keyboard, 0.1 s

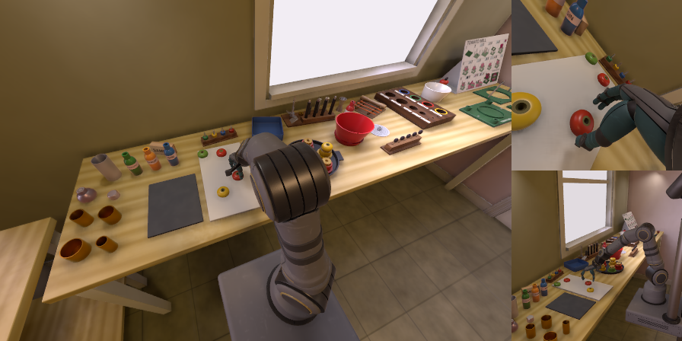R -73 567 491, 0 100 0, -47 0 88, 59, tips 13 3 104, 20 75 105, 5 75 105. Base. Camera 614, 0 76 65, 100 0 0

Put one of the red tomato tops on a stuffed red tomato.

> f3
